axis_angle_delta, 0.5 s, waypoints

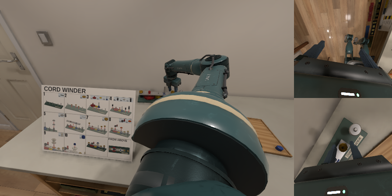R 185 -801 76, -12 -28 -95, -92 40 0, 42. L 306 294 338, 0 0 -100, 0 -100 0, 110. Base. Head -66 34. Camera 66 -81 493, 34 -75 -56, -91 -41 0

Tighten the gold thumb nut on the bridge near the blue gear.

right position: 0.0 0.0 1.2; rotation: 0.78 -0.29 0.56 7.0
left position: 0.0 0.0 -0.1
base: 0.0 0.0 0.0
